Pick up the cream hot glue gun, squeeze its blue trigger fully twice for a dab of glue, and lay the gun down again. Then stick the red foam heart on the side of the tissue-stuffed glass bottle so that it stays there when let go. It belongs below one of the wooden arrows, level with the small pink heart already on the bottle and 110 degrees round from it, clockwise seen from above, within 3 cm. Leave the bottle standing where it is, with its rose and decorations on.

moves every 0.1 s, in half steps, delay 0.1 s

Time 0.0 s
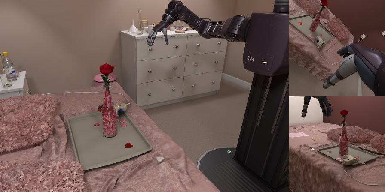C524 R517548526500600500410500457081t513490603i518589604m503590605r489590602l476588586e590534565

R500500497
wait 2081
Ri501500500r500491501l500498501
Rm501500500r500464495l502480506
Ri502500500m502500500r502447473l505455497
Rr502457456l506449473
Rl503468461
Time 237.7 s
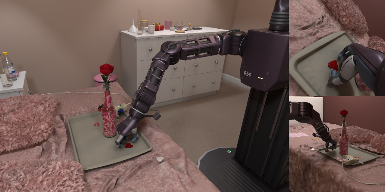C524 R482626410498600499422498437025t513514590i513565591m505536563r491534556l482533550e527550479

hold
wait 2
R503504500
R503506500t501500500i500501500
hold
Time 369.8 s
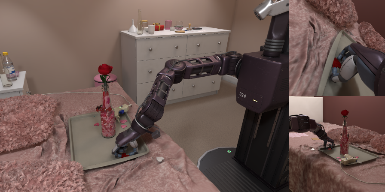C524 R482627395497600499403496475016t514520590i514559591m505537560r492534553l482533548e531566463

Rr500500498l501500498
Rm500500497r500500498
Rr500500498l500500498
hold
R503500500500496500500m500500498r500501498l500501499
R503500500500488500500
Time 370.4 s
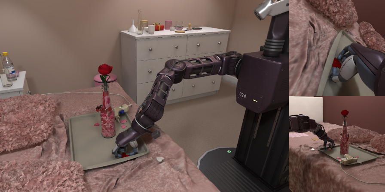C524 R482627395497600499403496475016t514520590i514559591m505537556r492534550l482533545e530566463

R503500500500482500500
R503500500500480500500
R501502498500480500500t499503499r499501499l500501499
R501502498500480500500
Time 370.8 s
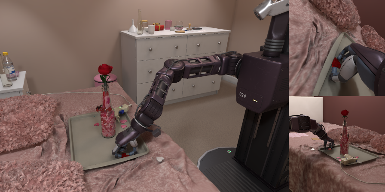C524 R481626396497600499407496464016t515520590i514559592m505537554r492535549l482534545e529566466

R503500500500484500500
R503500500500490500500
hold
hold
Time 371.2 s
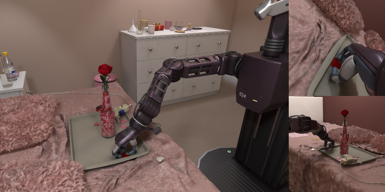C524 R481626396497600498410496456016t514520590i514559592m505537554r491535548l482535544e529567468

Rt500502500i501496499
Rt500501500i500499500
Rt500499500i500501500
Rt500496500i500503500
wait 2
R501498498501502498500
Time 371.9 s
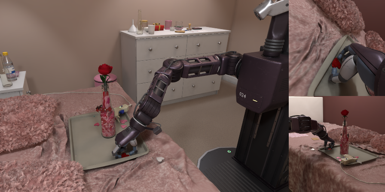C524 R482627395497600498410496456020t514517590i514561592m505537554r491535548l482535544e529567468

R501498498498514499500
R501498498497528500500i500501500
R503498500496536499500i499501500
R503498500496534499500e506494479
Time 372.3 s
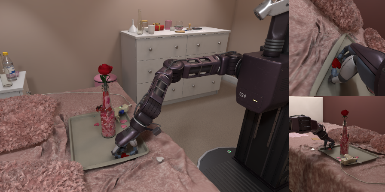C524 R482627395497600497406497467021t514517590i514562592m505537554r491535548l482535544e530567465

R503500500497522500500
R501500498500510500500
R501502498m500499504r500500502l500500502
Rr500500503
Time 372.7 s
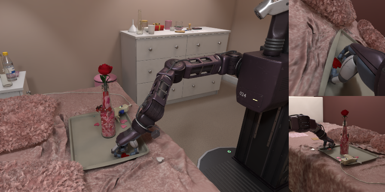C524 R482627395498600496402497480021t514516590i514563592m505537555r491535548l482535544e530566463

Rl500500502
hold
Rt499500500r500499501
Rl500499501
hold
Rt501505501i501495500m500500504r500499504l501498504
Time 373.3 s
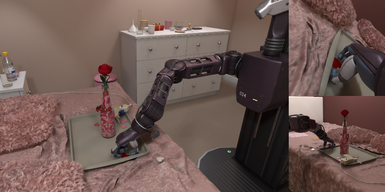C524 R482627395498600496402497480020t513517590i514563591m505536558r491534552l481534547e530566463

Rl501499503
Ri501495500
Ri499500500
Rt500499499i500498499
Rt500501499i501496499m500500499r500500498l500500499
Ri501495499m500500497l500500498
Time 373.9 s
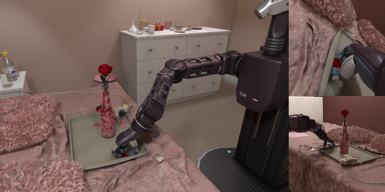C524 R482627395498600496402497480016t514520590i514559591m505536562r491533555l482533550e530566463

Rt500503499r500500497
Rm500500497l501500498
Ri501495499m500500497r500500498l501501498
Rt500504499i501494498r500500498
